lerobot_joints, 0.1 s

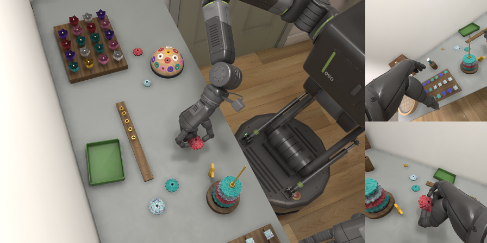R joints 121 40 -118 111 -123 48 -72, 570 -97 85, 10 41 -91, 98 -21 1, 25, tips 16 19 107, 17 74 107, 7 43 69, -10 41 62, -21 40 56. L joints 116 57 -69 95 89 -89 29, 534 276 293, -2 -8 -100, -98 20 0, 96, tips 15 12 123, 21 -106 124, 4 -106 125, -13 -107 122, -28 -104 102. Torso joints 184. Camera 901 168 978, -34 -34 -88, -82 56 9
{"right_j1.pos": 121.5, "right_j2.pos": 40.3, "right_j3.pos": -118.2, "right_j4.pos": 110.8, "right_j5.pos": -122.5, "right_j6.pos": 47.9, "right_j7.pos": -71.7, "right_grip.pos": 26, "right_thumb_x.pos": 16.4, "right_thumb_y.pos": 19.2, "right_thumb_z.pos": 106.7, "right_index_x.pos": 16.8, "right_index_y.pos": 74.3, "right_index_z.pos": 107.5, "right_middle_x.pos": 6.5, "right_middle_y.pos": 43.4, "right_middle_z.pos": 69.3, "right_ring_x.pos": -10.0, "right_ring_y.pos": 40.9, "right_ring_z.pos": 61.8, "right_little_x.pos": -21.3, "right_little_y.pos": 40.2, "right_little_z.pos": 55.9, "left_j1.pos": 115.9, "left_j2.pos": 56.8, "left_j3.pos": -69.3, "left_j4.pos": 94.7, "left_j5.pos": 88.7, "left_j6.pos": -88.8, "left_j7.pos": 29.2, "left_grip.pos": 100, "left_thumb_x.pos": 15.1, "left_thumb_y.pos": 12.0, "left_thumb_z.pos": 123.1, "left_index_x.pos": 21.1, "left_index_y.pos": -105.6, "left_index_z.pos": 124.2, "left_middle_x.pos": 4.0, "left_middle_y.pos": -106.2, "left_middle_z.pos": 125.3, "left_ring_x.pos": -12.5, "left_ring_y.pos": -106.9, "left_ring_z.pos": 121.5, "left_little_x.pos": -28.1, "left_little_y.pos": -104.4, "left_little_z.pos": 102.2, "t1.pos": 183.5}

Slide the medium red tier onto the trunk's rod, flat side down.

{"right_j1.pos": 127.2, "right_j2.pos": 36.3, "right_j3.pos": -115.0, "right_j4.pos": 109.3, "right_j5.pos": -113.0, "right_j6.pos": 51.8, "right_j7.pos": -74.5, "right_grip.pos": 25, "right_thumb_x.pos": 16.1, "right_thumb_y.pos": 19.4, "right_thumb_z.pos": 106.6, "right_index_x.pos": 17.0, "right_index_y.pos": 73.6, "right_index_z.pos": 107.3, "right_middle_x.pos": 6.6, "right_middle_y.pos": 43.4, "right_middle_z.pos": 70.8, "right_ring_x.pos": -10.0, "right_ring_y.pos": 40.9, "right_ring_z.pos": 62.8, "right_little_x.pos": -20.5, "right_little_y.pos": 40.0, "right_little_z.pos": 56.4, "left_j1.pos": 115.9, "left_j2.pos": 56.8, "left_j3.pos": -69.4, "left_j4.pos": 94.7, "left_j5.pos": 88.7, "left_j6.pos": -88.6, "left_j7.pos": 29.2, "left_grip.pos": 100, "left_thumb_x.pos": 15.1, "left_thumb_y.pos": 12.0, "left_thumb_z.pos": 123.1, "left_index_x.pos": 21.1, "left_index_y.pos": -105.6, "left_index_z.pos": 124.2, "left_middle_x.pos": 4.0, "left_middle_y.pos": -106.2, "left_middle_z.pos": 125.3, "left_ring_x.pos": -12.5, "left_ring_y.pos": -106.9, "left_ring_z.pos": 121.5, "left_little_x.pos": -28.1, "left_little_y.pos": -104.4, "left_little_z.pos": 102.2, "t1.pos": 183.9}
